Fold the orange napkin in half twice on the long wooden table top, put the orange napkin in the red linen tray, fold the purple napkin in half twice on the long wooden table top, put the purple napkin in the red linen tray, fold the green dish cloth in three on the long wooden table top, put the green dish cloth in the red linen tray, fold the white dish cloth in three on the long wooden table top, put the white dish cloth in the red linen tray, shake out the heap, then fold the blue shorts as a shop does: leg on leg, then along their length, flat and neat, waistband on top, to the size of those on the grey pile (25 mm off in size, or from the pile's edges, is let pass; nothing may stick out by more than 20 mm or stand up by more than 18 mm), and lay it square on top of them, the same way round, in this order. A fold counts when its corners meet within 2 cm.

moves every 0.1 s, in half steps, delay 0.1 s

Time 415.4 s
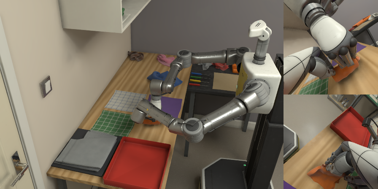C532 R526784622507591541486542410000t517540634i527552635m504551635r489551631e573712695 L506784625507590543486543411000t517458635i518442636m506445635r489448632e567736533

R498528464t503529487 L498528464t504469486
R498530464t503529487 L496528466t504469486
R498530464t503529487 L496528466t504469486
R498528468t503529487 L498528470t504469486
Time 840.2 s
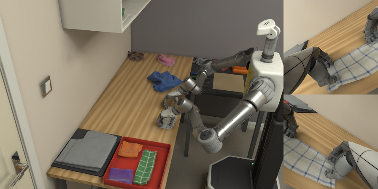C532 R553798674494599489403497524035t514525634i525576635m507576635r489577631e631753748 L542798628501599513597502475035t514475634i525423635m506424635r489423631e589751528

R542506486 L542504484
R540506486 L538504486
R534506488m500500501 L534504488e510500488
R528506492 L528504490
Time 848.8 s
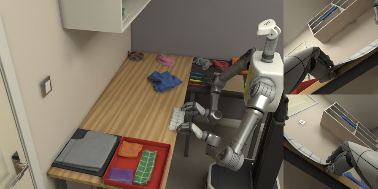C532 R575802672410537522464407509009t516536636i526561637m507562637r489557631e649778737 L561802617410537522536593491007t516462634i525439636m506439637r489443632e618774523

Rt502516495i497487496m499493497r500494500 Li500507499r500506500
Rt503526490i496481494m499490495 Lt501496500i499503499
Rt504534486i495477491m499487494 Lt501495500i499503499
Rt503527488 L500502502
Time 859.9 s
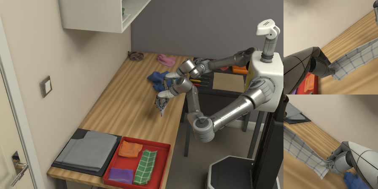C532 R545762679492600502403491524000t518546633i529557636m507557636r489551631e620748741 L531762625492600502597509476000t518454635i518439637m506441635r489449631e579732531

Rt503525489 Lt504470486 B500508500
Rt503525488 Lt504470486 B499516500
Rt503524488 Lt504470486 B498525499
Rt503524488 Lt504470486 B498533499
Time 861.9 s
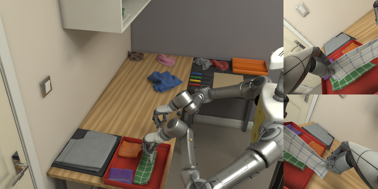C532 R524762574492600503404491525000t518546633i529557637m507557636r489551631e599748634 L510762519492600503596509475000t518454635i518439637m506441635r489449631e556732426

Rt503525488 Lt504470486 B498535500
Rt503525489 Lt504470486 B498528500
Rt503525489 Lt504470486 B499519500
Rt503525488 Lt504470486 B500510500
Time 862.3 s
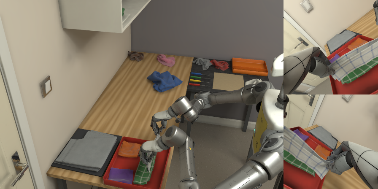C532 R522762561492600503404491525000t518546633i529557637m507557636r489551631e597748622 L507762507492600503596509475000t518454635i518439637m506441635r489449631e553732414

Rt503525488 Lt504470486
Rt503524488 Lt504470486
Rt503524488 Lt504470486
R502498498t503524488 Lt504470486
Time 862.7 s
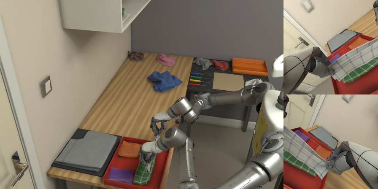C532 R521762561492600502404491525000t518546633i529557637m507557636r489551631e597748622 L507762507492600502596509475000t518454635i518439637m506441635r489449631e553732413

Rt503525489 Lt504470486
Rt503525489 Lt504470486
Rt503525489 Lt504470486
Rt503525488 Lt504470486
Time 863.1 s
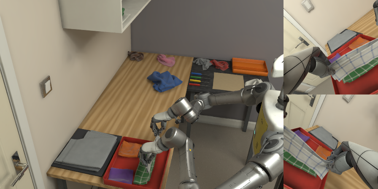C532 R521762561492600502404491525000t518546633i529557637m507557636r489551631e597748621 L507762506492600502596509475000t518454635i518439637m506441635r489449631e553732413

Rt503524488 Lt504470486
Rt503524488 Lt504470486
Rt503524488 Lt504470486
Rt503525488 Lt504470486
Rt503525489 Lt504470486
Rt503525489 Lt504470486
Rt503525489 Lt504470486
Rt503525488 Lt504470486
Rt503524488 Lt504470486
Rt503524488 Lt504470486
Rt503524488 Lt504470486
Rt503525488 Lt504470486
Rt503525489 Lt504470486
Rt503525489 Lt504470486
Rt503525488 Lt504470486
Rt503525488 Lt504470486
Rt503525488 Lt504470486
Rt503524488 Lt504470486
Rt503524488 Lt504470486
Rt503524488 Lt504470486
Rt503525489 Lt504470486
Rt503525489 Lt504470486
Rt503525489 Lt504470486
Rt503525488 Lt504470486
Rt503525488 Lt504470486
Rt503525488 Lt504470486
Rt503524488 Lt504470486
Rt503524488 Lt504470486
Rt503524488 Lt504470486
Rt503525488 Lt504470486
Rt503525489 Lt504470486
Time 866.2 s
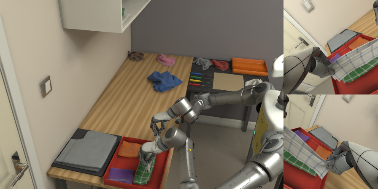C532 R521762561492600502404491525000t518546633i529557637m507557636r489551631e597748622 L507762506492600502596509475000t518454635i518439637m506441635r489449631e553732413

Rt503525489 Lt504470486
Rt503525488 Lt504470486
Rt503525488 Lt504470486
R500498500t503525488 L500498500t504470486
R494498502t503525488 L494498502t504470486
R488498504t503525488 L488498502t504470486
R482500504t503525488 L482498504t504470486
R478500504500500502500t503525488 L478500504500500502500t504470486
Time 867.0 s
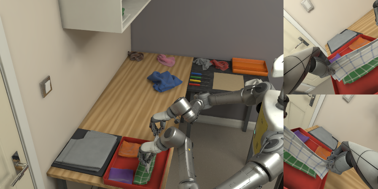C532 R519762561492600502404491525000t518546633i529557637m507557636r489551631e596747621 L505762507492600502596508475000t518454635i518439637m506441635r489449631e553732414

R476500506t503525488 L476500504t504470486
R474502506t503525488 L476502504t504470486
R474502506t503525488 L474502504t504470486
R476502504500498502500t503525488 L474504504500498502500t504470486
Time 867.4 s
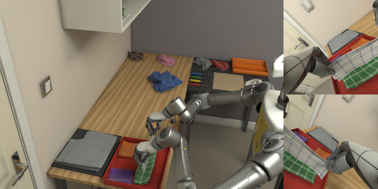C532 R513763562491600502404491525000t518546633i529557637m507557636r489551631e594746620 L499763508491600502596509475000t518454635i518439637m506441635r489449631e552732416

R476504506t503525488 L476504504t504470486
R476504506t503525488 L478504504t504470486
R478504504500500502500t503525488 L478504504500500502500t504470486
R478506504t503525488 L476506504t504470486
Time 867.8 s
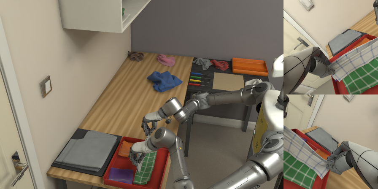C532 R508764564491600503404490524000t518546633i529557637m507557636r489551631e593746619 L493764509491600502597510476000t518454635i518439637m506441635r489449631e551733418

R476508506500500504500t503525488 L476508504502500504500t504470486
R474510508t503525488 L474508506t504470486
R474512508t503525488 L474512506t504470486
R474512508502500504500t503525488e494494496 L476514506500500504500t504470486
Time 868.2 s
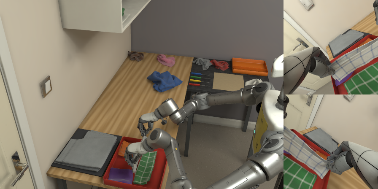C532 R502766565489599503404489524000t518546633i529557637m507557636r489551631e592746617 L488766510489599503596511476000t518454635i518439637m506441635r489449631e550734420

R476514508t503525488 L478516506t504470486
R482516506500500504500t503525488 L484516504502500504500t504470486
R490520504t503525488 L490516504t504470486e500506506
R496522504500500506500t503525488 L496520502502500506500t504470486
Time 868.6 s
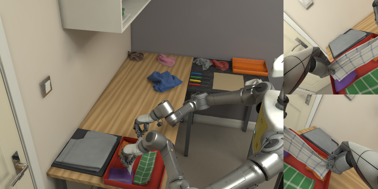C532 R497770566488599503404487524000t518546633i529557637m507557636r489551631e592746617 L483770511487599503596513476000t518454635i518439637m506441635r489449631e550736422

R500524502502500510500t503525488 L500524500502500508500t504470486
R504526500502500510500t503525488 L504528500502500510500t504470486
R506526500502500510500t503525488 L504526500502500512500t504470486
R510526500502500510500t503525488 L510524498502500512500t504470486
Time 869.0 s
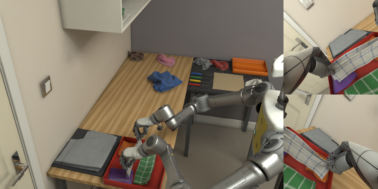C532 R496775566482598504405481524000t518546633i529557637m507557636r489551631e595750617 L482775511482598504595519476000t518454635i518439637m506441635r489449631e553741421

R518524498504500510500t503525488 L518520496504500510500t504470486
R524520494504500512500t503525488 L526518494504500510500t504470486
R530516494502500512500t503525488 L528516492502500510500t504470486
R530512494502500510500t503525488 L530512494502500510500t504470486
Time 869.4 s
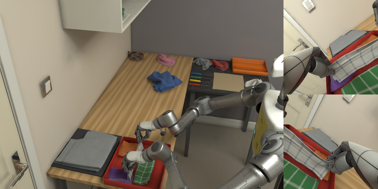C532 R499780565474596507407473524000t518546633i529557637m507557636r489551631e600756618 L486780510474596507593527476000t518454635i518439637m506441635r489449631e557746418

R530508494502500508500t503525488 L530508494502500510500t504470486
R530508494502500508500t503525488e518512508 L530506492502500508500t504470486e514514486
R530506494502500508500t503525488 L530506494502500508500t504470486e514512488
R528508496502500506500t503525488 L528508494502500506500t504470486
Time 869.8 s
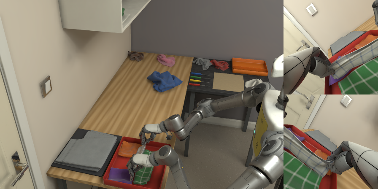C532 R505782564468594508409467523000t518546633i529557637m507557636r489551631e604760619 L491782509468594508591533477000t518454635i518439637m506441635r489449631e561750414

R526508496500500506500t503525488 L524508496502500506500t504470486
R520508496500500504500t503525488 L518508496t504470486
R516508498502500502500t503525488 L514506496500500502500t504470486
Rt503525488 L510504498500500502500t504470486
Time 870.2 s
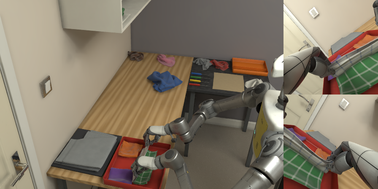C532 R509784563464593509410463523000t518546633i529557637m507557636r489551631e607763620 L495784508464593509590537477000t518454635i518439637m506441635r489449631e564753412

R504500500t503525488 Lt504470486
Rt503525488 Lt504470486
Rt503525488 Lt504470486
Rt503525488 Lt504470486
Rt503525488 Lt504470486
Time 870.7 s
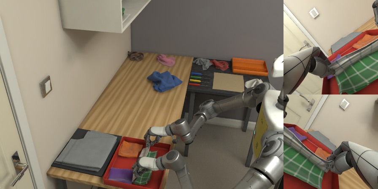C532 R510784563464593509410463523000t518546633i529557637m507557636r489551631e607763620 L496784508464593509590538477000t518454635i518439637m506441635r489449631e564753412

Rt503525488 Lt504470486
Rt503525488 Lt504470486
Rt503525488 Lt504470486
Rt503525488 Lt504470486
Rt503525488 Lt504470486
Rt503525488 Lt504470486
Rt503525488 Lt504470486
Rt503525488 Lt504470486
Rt503525488 Lt504470486
Rt503525488 Lt504470486
Rt503525488 Lt504470486
Rt503525488 Lt504470486
Rt503525488 Lt504470486
Rt503525488 Lt504470486
Rt503525488 Lt504470486
Rt503525488 Lt504470486
Rt503525488 Lt504470486
Rt503525488 Lt504470486
Rt503525488 Lt504470486
Rt503525488 Lt504470486
Rt503525488 Lt504470486
Rt503525488 Lt504470486
Rt503525488 Lt504470486
Rt503525488 Lt504470486
Rt503525488 Lt504470486
Rt503525488 Lt504470486
Rt503525488 Lt504470486
Rt503525488 Lt504470486
Rt503525488 Lt504470486
Rt503525488 Lt504470486
R504500500t503525488 L504498500t504470486
R506500500500500502500t503525488 L506500498t504470486
R510504500t503525488 L508504498t504470486
R512506500t503525488 L510506498500500502500t504470486
R512510498t503525488 L512508498t504470486
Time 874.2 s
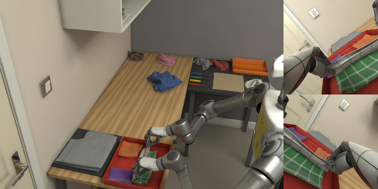C532 R511785562463593509410462523000t518546633i529557637m507557636r489551631e608764620 L497785507464593509590538477000t518454635i518439637m506441635r489449631e565754412

R512512498500500502500t503525488 L514510498t504470486
R514512498t503525488 L514514496t504470486
R512512498t503525488 L512514496t504470486
R510512498500500498500t503525488 L510512498t504470486
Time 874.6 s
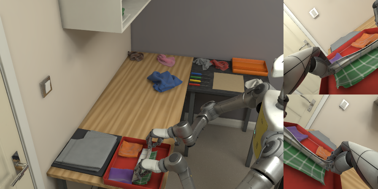C532 R513788562463592509411461523000t518546633i529557637m507557636r489551631e611766619 L500788507463592509590538477000t518454635i518439637m506441635r489449631e567756411

R510514500500500496500t503525488 L508512498500500496500t504470486
R510514500498500496500t503525488 L508514498498500494500t504470486e496498502
R508512500498500496500t503525488 L508512500t504470486e496498502
R506510500498500496500t503525488 L506508500498500498500t504470486
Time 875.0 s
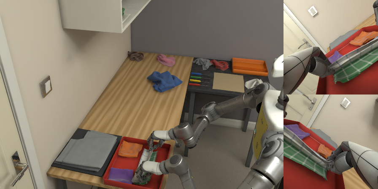C532 R515791561465593509410464523000t518546633i529557637m507557636r489551631e612767619 L501791506465593509590536477000t518454635i518439637m506441635r489449631e567757411

R504506500t503525488 L504506498500500498500t504470486
R504504500500500498500t503525488 L504504498500500498500t504470486
Rt503525488 Lt504470486
Rt503525488 Lt504470486
